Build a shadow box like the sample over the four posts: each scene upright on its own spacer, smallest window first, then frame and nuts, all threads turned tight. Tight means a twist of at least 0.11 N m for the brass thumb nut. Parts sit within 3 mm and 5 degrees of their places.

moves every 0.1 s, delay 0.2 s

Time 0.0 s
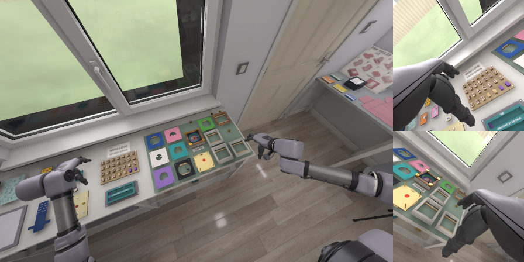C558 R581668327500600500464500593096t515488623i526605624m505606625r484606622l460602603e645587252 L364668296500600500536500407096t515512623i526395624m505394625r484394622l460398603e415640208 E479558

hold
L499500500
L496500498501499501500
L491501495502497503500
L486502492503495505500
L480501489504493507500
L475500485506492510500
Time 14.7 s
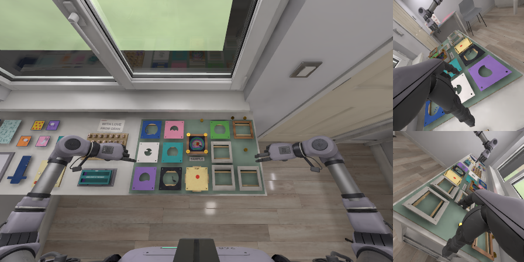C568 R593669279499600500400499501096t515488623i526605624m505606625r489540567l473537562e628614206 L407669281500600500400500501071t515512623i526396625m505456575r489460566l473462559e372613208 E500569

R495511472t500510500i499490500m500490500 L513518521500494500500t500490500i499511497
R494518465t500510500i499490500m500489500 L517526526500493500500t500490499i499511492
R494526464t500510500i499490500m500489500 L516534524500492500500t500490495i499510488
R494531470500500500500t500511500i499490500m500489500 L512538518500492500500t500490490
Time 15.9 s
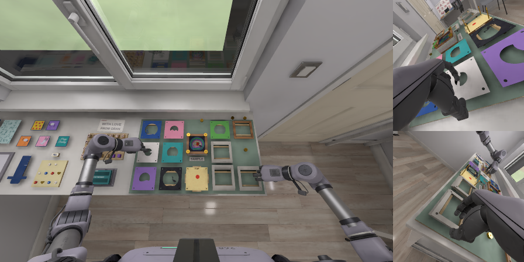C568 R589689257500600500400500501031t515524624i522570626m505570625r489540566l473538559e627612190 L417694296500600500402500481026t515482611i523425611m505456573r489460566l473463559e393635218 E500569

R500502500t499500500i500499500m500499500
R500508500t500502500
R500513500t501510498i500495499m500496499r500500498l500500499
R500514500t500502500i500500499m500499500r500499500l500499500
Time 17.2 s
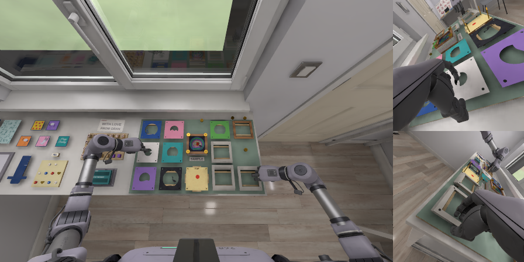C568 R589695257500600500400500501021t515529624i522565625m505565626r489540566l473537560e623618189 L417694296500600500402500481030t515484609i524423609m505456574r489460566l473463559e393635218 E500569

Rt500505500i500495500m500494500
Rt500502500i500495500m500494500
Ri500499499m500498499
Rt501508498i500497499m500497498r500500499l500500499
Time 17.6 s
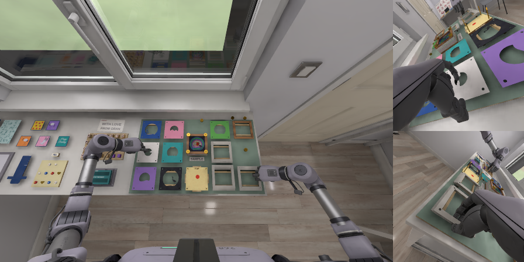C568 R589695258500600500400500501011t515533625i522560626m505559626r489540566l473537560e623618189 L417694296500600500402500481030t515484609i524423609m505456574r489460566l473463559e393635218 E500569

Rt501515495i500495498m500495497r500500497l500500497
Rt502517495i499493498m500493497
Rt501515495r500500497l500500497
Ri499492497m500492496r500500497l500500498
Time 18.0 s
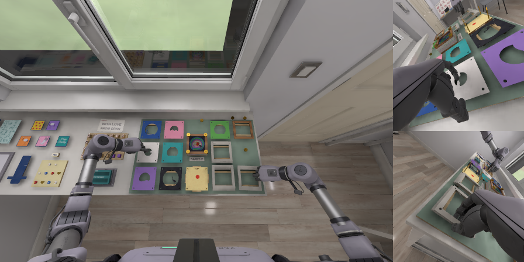C568 R589695257500600500400500501009t515535624i522559625m505559626r489540564l473538558e623618189 L417694296500600500402500481030t515484609i524423609m505456574r489460566l473463559e393635218 E500569

Rr500500497l500500498
Rr500500497l500500498
hold
Rt502515495r500501497l500501498
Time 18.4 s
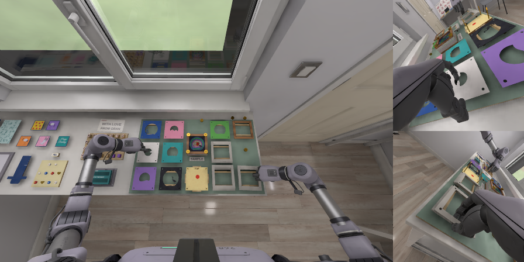C568 R589695258500600500400500501009t515534625i521559625m505558625r489540561l473538555e623618189 L417694296500600500402500481030t515484609i524423609m505456574r489460566l473463559e393635218 E500569

hold
hold
R500494500m500493497r500501498l500501498
R498487500
R489478500
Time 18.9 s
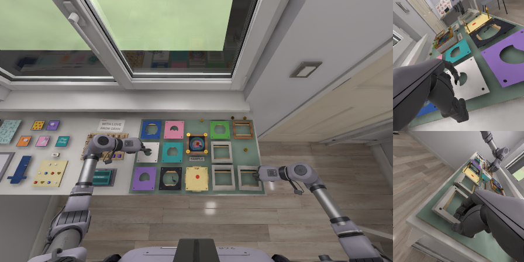C568 R589695258500600500400500501009t515535625i521559625m505558625r488541557l473538553e623618189 L417694296500600500402500481030t515484609i524423609m505456574r489460566l473463559e393635218 E500569

R477473500
R464477500
R454482501500499501500
R448487501
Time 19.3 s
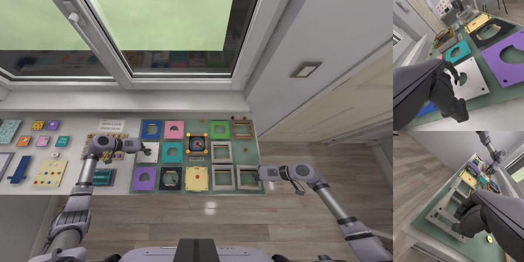C568 R584687257500600500400500501009t515535624i521559625m505558625r488542556l472539551e627612190 L417694296500600500402500481030t515484609i524423609m505456574r489460566l473463559e393635218 E500569

R449490500
R450493499500499501500
R450496499
R449499499
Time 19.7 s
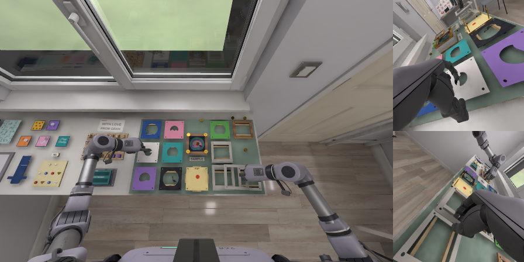C568 R564681258500600500400500501009t515535624i521559625m505558625r488542556l472539551e617624189 L417694296500600500402500481030t515484609i524423609m505456574r489460566l473463559e393635218 E500569

R449501499499499501500
R451502498
R453502498
R456502498
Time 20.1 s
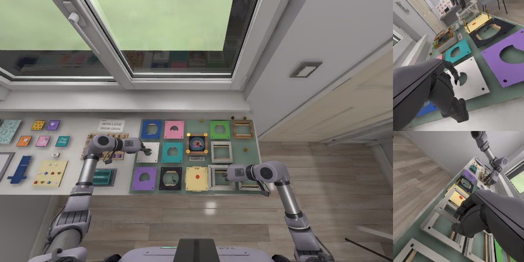C568 R542680257499600500400499499009t515535624i521559625m505558625r488542556l472539551e593642188 L417694296500600500402500481030t515484609i524423609m505456574r489460566l473463559e393635218 E500569

R463502499500499501500
R473501499
R484500499
R493500500
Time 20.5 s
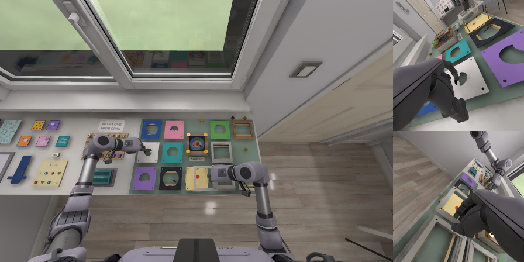C568 R524681257499600500400499498009t515535624i521559625m505558625r488542556l472539551e566649186 L417694296500600500402500481030t515484609i524423609m505456574r489460566l473463559e393635218 E500569

hold
hold
hold
R497502500 L500506500
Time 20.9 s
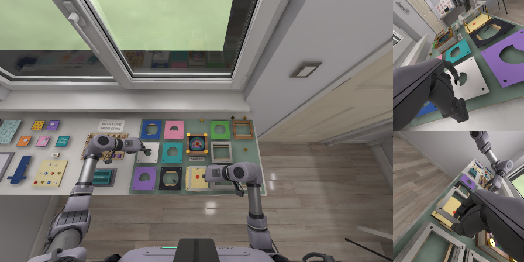C568 R519681257498600500400498498009t515535624i521559625m505558625r488542556l472539551e559650186 L417694296500600500402500481030t515484609i524423609m505456574r489460566l473463559e393635218 E500569

R493505500501500500500 L500512500
R490506499 L500514500
R490505499501499501500 L500512500
R492503500
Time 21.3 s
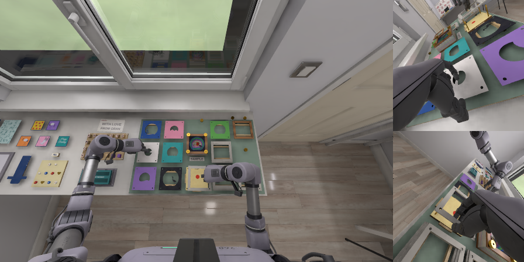C568 R518683257498600501400498498009t515535624i521559625m505558625r488542556l472539551e557650185 L417697296500600500402500481030t515484609i524423609m505456574r489460566l473463559e394636218 E500569

R496502500501500501500 L500502500
R498503500
R500505500
R500505500
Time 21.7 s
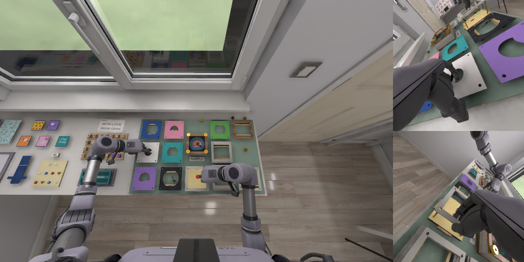C568 R515684257497600502400497497009t515535624i521559625m505558625r488542556l472539551e553649184 L417700296500600500402500481030t515484609i524423609m505456574r489460566l473463559e395637218 E500569

R500505500
hold
hold
hold
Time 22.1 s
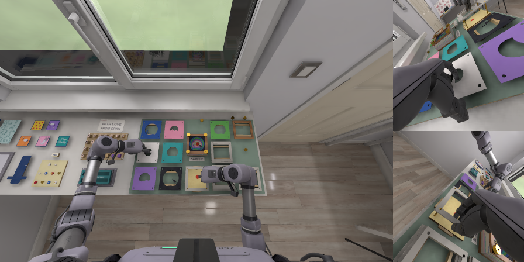C568 R515686257497600502400497497009t515535624i521559625m505558625r488542556l472539551e553649184 L417700296500600500402500481030t515484609i524423609m505456574r489460566l473463559e395637218 E500569

R500507500
R500513500
R500517500
R500518500
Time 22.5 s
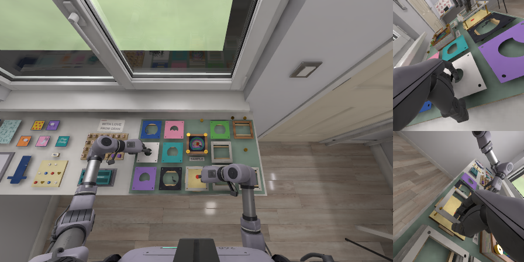C568 R515688257497600502400497497009t515535624i521559625m505558625r488542556l472539551e553649184 L417700296500600500402500481030t515484609i524423609m505456574r489460566l473463559e395637218 E500569

R500514500
R500509500
hold
hold
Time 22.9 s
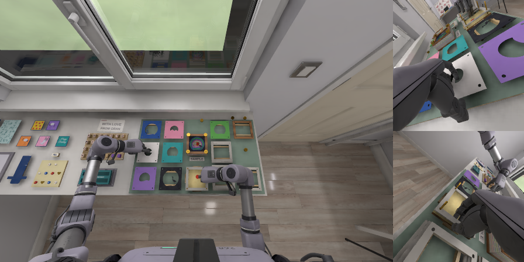C568 R515694257497600502400497497009t515535624i521559625m505558625r488542556l472539551e553649183 L417700296500600500402500481030t515484609i524423609m505456574r489460566l473463559e395637218 E500569

R500500500
hold
Rt501512496i500494498m500495498r500501500l500501500 Lt500499500i500502500
R500499500t500504499i500498499m500498499 Lt500496500i499505500
Rt500499500i500501500m500501500r500499500l500499500
R500499500r500499500l500499500 Lt500496500i500505500
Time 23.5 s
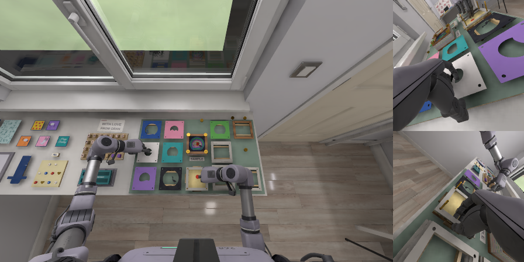C568 R515695257497600502400497497009t515534624i522559625m505559626r488542556l472540551e553649183 L417700296500600500402500481029t515484609i524424609m505456574r489460566l473463559e395637218 E500569

R500499500t500499500i500501500m500501500 Lt500495500i500505500
R500498500i500501500 Li500505500
R500497500t500497500i500503500m500503500 Lt500501500i500501500
R500494500t500494500i501506500m500506500r500499503l500499502 Lt501498499i500503499m500500499r500500499l500500499
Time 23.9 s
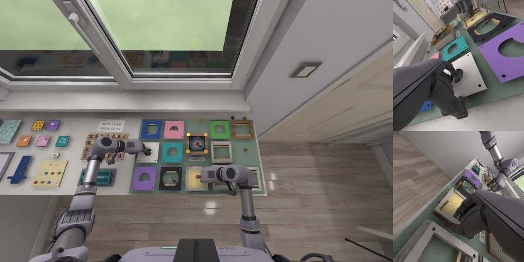C568 R515695257497600502400497497013t515532625i522561625m505560626r488542556l473539551e553649183 L417699296500600500402500481021t515479609i523430610m505456574r489460566l473463559e395637218 E500569

R501488500r500499505l500499505 Lm500500497r500500497l500500497
R503476500r500500507 Lt501495499i500504499
R509467500r500499506l500499505 Lm500500497r500500497l500500497
R525473500r500499505 Lt500496499i500504499m500500497r500500497l500500498
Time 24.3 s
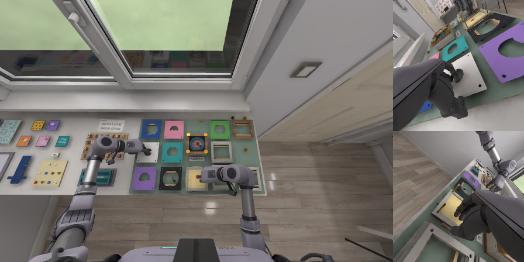C568 R515691257497600502400497497024t515527625i522566625m505566626r489541560l473538555e553649183 L417699296500600500402500481020t516479608i523431609m505456572r489460564l473462557e395637218 E500569

R541485500500500499500l500500503 Lm500500497l500500498
R550496500m500500499 Lm500500497r500500497l500499498
R553500500499501499500
R554502500 L501501500m500500498r500499498
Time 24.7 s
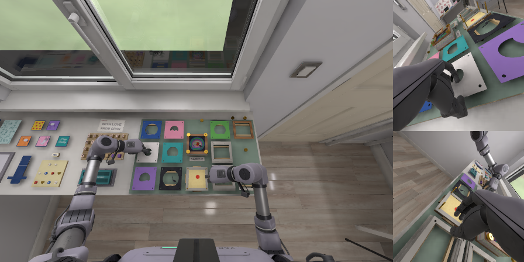C568 R527681257498600502400498497025t515527625i522567625m505566626r489540565l473537559e567649185 L416699296500600500402500481019t516478608i523431609m505456568r489460561l473462555e395637218 E500569

R553502500
R552502499500501499500
R552502499
R552502500500501499500
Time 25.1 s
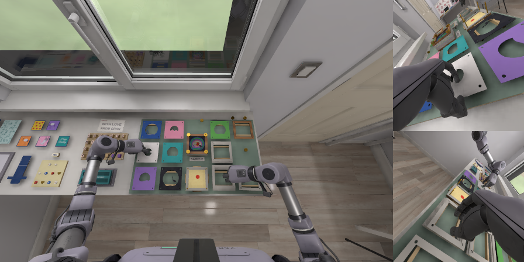C568 R549682257498600501400498498025t515527625i522567625m505566625r489540566l473538560e599638187 L417699296500600500402500481019t516478608i523431609m505456566r488459559l473462554e395637218 E500569

R551503500
R551506499499501499500
R548509499
R540514500500501499500
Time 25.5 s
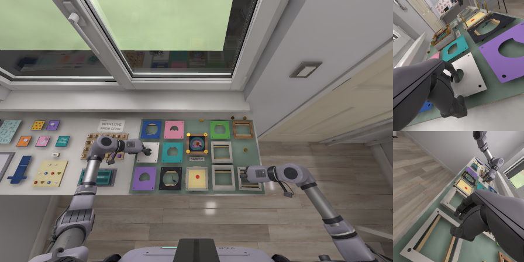C568 R571683256499600501400499500025t515527625i522567625m505566625r489540566l473538560e621619188 L417699296500600500402500481019t515478608i523431609m505456566r488459559l473462554e395637218 E500569

R530518500
R519515499
R511510499
R505505500
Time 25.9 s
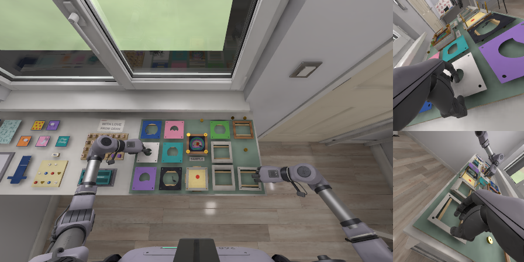C568 R587689256499600500400499501025t515527625i522567625m505566625r489540566l473538560e627611189 L417699296500600500402500481019t515478608i523431609m505456566r488459559l473462554e395637218 E500569

hold
hold
hold
hold
L500495500
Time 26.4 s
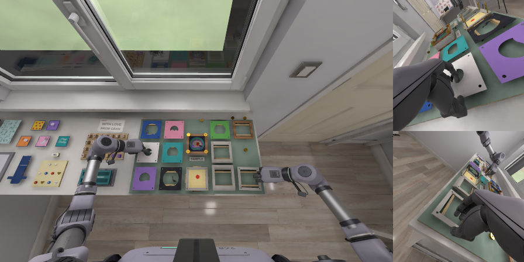C568 R589691256500600500400500501025t515527625i522567625m505566625r489540566l473538560e627612189 L417699296500600500402500481019t515478608i523431609m505456566r488459559l473462554e395637218 E500569

L501487499
L507477495
L515471488
L527477479
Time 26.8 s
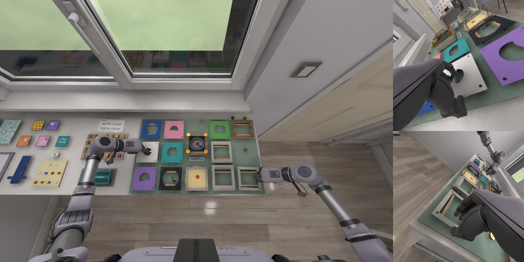C568 R589690256500600500400500501025t515527625i522567625m505566625r489540566l473538560e627611189 L417695295500600500402500481019t515478608i523431609m505456566r488459559l473462554e394636218 E500569

L537484472
L542491469499500499500
L542492469498500499500
L541492470
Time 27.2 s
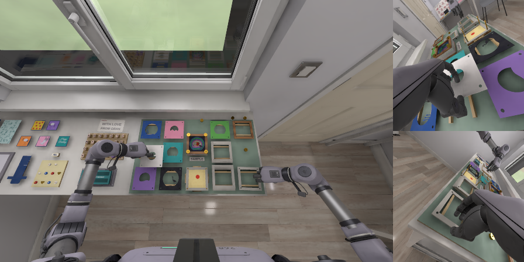C568 R589691256500600500400500501025t515527625i522567625m505566625r489540566l473538560e627612189 L429687286500600500402499481019t515478608i523431609m505456566r488459559l473462554e391634209 E500569

L542493470498500499500
L544494471
L545496474
L546498478498499499500
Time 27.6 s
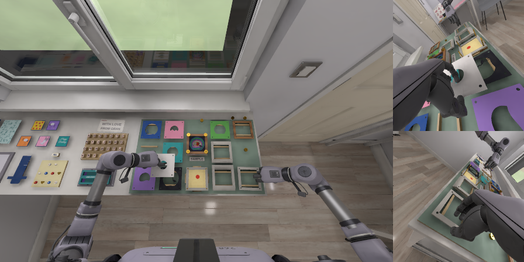C568 R589691256500600500400500501025t515527625i522567625m505566625r489540566l473538560e627612189 L447684273500600498402499481019t515478608i523431609m505456566r488459559l473462554e397638199 E500569

L546500482
L548502484498500499500
L547503485
L541502487499500499500
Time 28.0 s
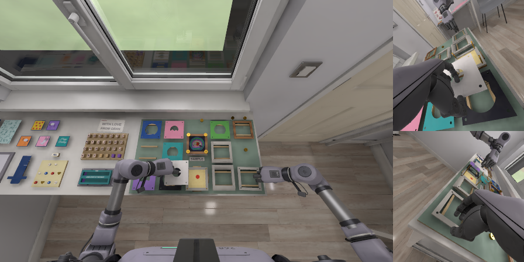C568 R589691256500600500400500501025t515527625i522567625m505566625r489540566l473538560e627612189 L466683264500600496402500480019t515478608i523431609m505456566r488459559l473462554e415645191 E500569

L535502489
L524501493
L515500496
L506500498
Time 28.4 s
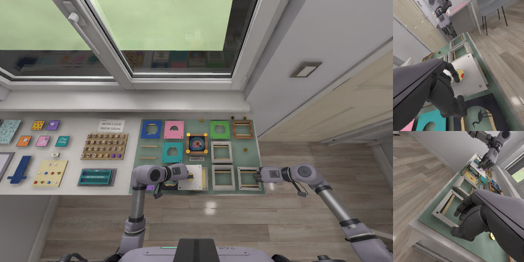C568 R589690256500600500400500501025t515527625i522567625m505566625r489540566l473538560e627611189 L483684258501600495402500480019t515478608i523431609m505456566r488459559l473462554e440649184 E500569

L502500499
hold
hold
R500506500500502500500 L504503500
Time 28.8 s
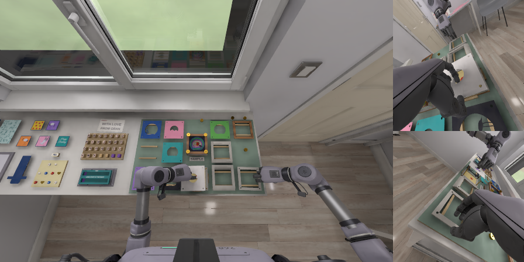C568 R589691256500600500400500501025t515527625i522567625m505566625r489540566l473538560e627611189 L486684257501600495402500480019t515478608i523431609m505456566r488459559l473462554e446648182 E500569

R499513500500503500500 L508505500500501500500
R499514500 L510506499
R500512500 L510505500501501500500
L508504500501501500500
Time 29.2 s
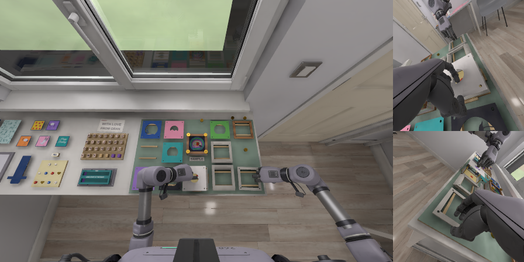C568 R589694256500600500400500504025t515527625i522567625m505566625r489540566l473538560e625614188 L488685257501600495402500481019t515478608i523431609m505456566r488459559l473462554e449648182 E500569

R500502500 L505503500
L502503500
L500504500
L500505500
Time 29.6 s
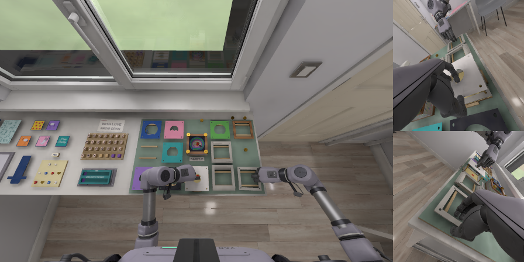C568 R589696256500600500400500504025t515527625i522567625m505566625r489540566l473538560e623617188 L491687257501600495402500482019t515478608i523431609m505456566r488459559l473462554e454647181 E500569

L500505500
L500503500
hold
hold
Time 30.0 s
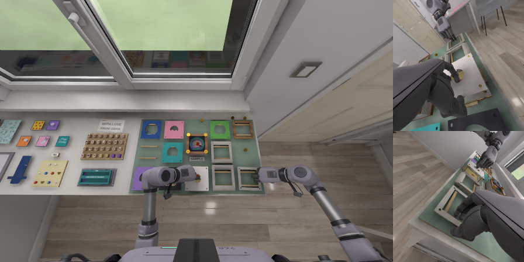C568 R589696256500600500400500504025t515527625i522567625m505566625r489540566l473538560e623617188 L491689257501600495402500482019t515478608i523431609m505456566r488459559l473462554e454647181 E500569

L500506500
L500512500
L500516500
L500516500
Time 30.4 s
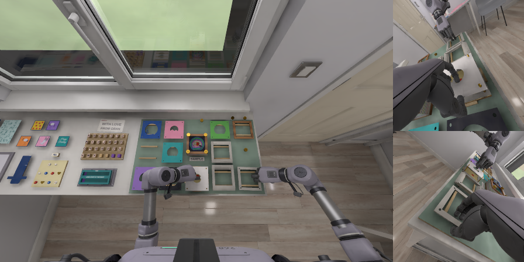C568 R589696256500600500400500504025t515527625i522567625m505566625r489540566l473538560e623617188 L491691257501600495402500482019t515478608i523431609m505456566r488459559l473462554e454647181 E500569

L500513500
L500508500
L500504500
hold
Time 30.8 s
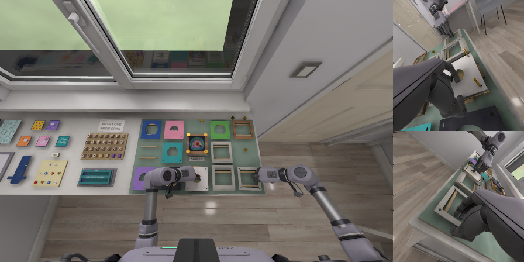C568 R589696256500600500400500504025t515527625i522567625m505566625r489540566l473538560e623617188 L491697257501600495402500482019t515478608i523431609m505456566r488459559l473462554e453647181 E500569

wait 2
Rt500505500i500497500m500497500 L499500500l500499500
Rt500506500i500495500m500496500 Lt500501500i500499500m500500503r500500503l500500502
Rt500506500m500496500 L500499500t500505501i501494500m500500506r500501506l500500503
Rt500506500i500495500m500496500 Lt500507501i501492500m500500506l500501503
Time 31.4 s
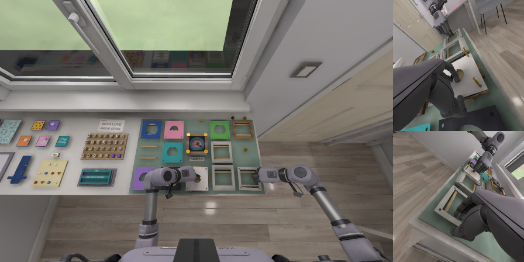C568 R589696256500600500400500504024t515527625i522566625m505566625r489540566l473538560e623617188 L491697257501600496402500482019t515478608i523431609m505456566r488459559l473461553e453647180 E500569

Rt500505500i500495500m500496500 L500499501t500506500i501492500m500500505r500501505l500500502
Rt500506500i500495500m500496500 L500498501i500496500l500500502
Rt501504499i500498500m500499500 L500492500t500500499i500499500l500500502
Rt501510496i500497498m500498498r500501499l500500499 L499484501l500501503
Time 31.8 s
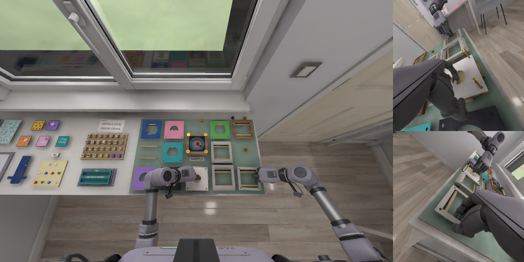C568 R589696256500600500400500504012t515534625i522561626m505561625r489540566l473538560e623617188 L491697257501600496402500482029t515484609i524424609m505456573r489460565l473462556e453647181 E500569

Rt502515494i500494497m500495497r500500497l500500497 L496475509
Rt502515494i499493497m500494497 L491469520
Rt502513495i499492497r500500497l500500498 L484478535500501500500
Rr500500497l500500498 L478491546500503500500
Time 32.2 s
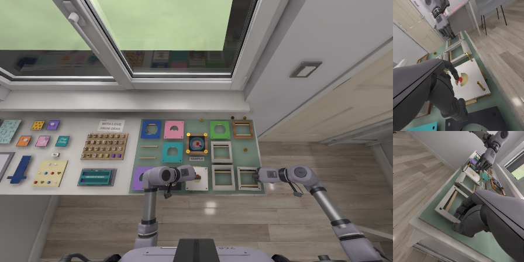C568 R589696256500600500400500504010t515536624i522561625m505561625r489540564l473538558e623617188 L490690259501600496402500482029t515484608i524423609m505456574r489460566l473462560e453648182 E500569

Rl500500498 L475500552500504500500
Rr500500497l500500498 L476501553501504500500
L476502552501504500500
Rr500501497l500501498 L475502552502505500500
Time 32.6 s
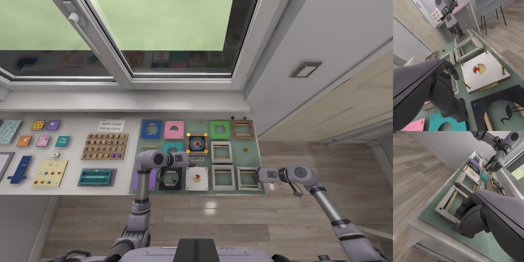C568 R589696256500600500400500504009t515536624i522560625m505560625r489540561l473538555e623617188 L482685276501600496401500485029t515484608i524423609m505456574r489460566l473462560e441652203 E500569

L476502552502505501500
L476501552501505501500
Rm500494498r500501499l500501498 L477501552501504500500
L476502551502504500500
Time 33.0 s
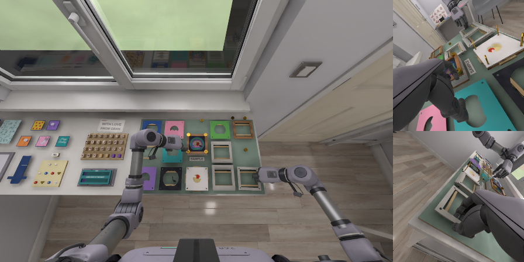C568 R589696256500600500400500504009t515536624i522560625m505560625r488541557l473539553e623617188 L472686299501600497400501492029t515484608i524423609m505456574r489460566l473462560e433650226 E500569

L476503551502505501500
Rr500501499l500501499 L477505549502504501500
L480512542502504500500
L483519534501503500500
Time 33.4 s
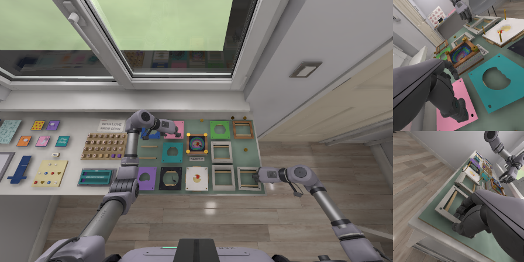C568 R589696256500600500400500504009t515536624i522560625m505560625r488542556l472539551e623617188 L462686321501600498400501499029t515484608i524423609m505456574r489460566l473462560e429642247 E500569

L489517522501502501500
L495512513501501501500
L498507505
hold
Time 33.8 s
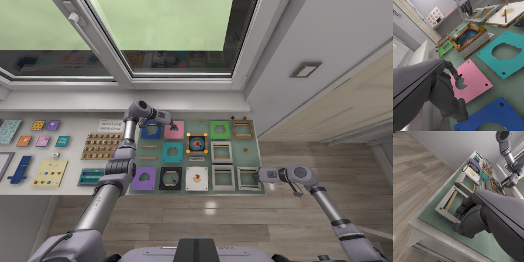C568 R589696256500600500400500504009t515536624i522560625m505560625r488543556l472540551e623617188 L455692336501600499400501503029t515484608i524423609m505456574r489460566l473462560e428631263 E500569

hold
hold
hold
R500494500
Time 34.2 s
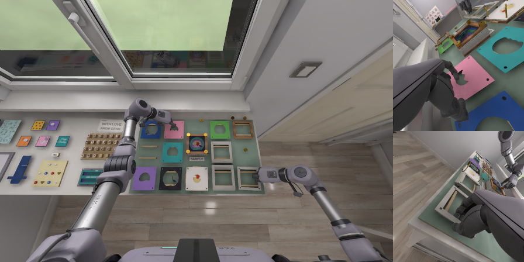C568 R589696256500600500400500504009t515536624i522560625m505560625r488543556l472540551e623617188 L454694337500600500400500504029t515484608i524423609m505456574r489460566l473462560e428629265 E500569

R498486500
R491477500
R480471501
R465473500
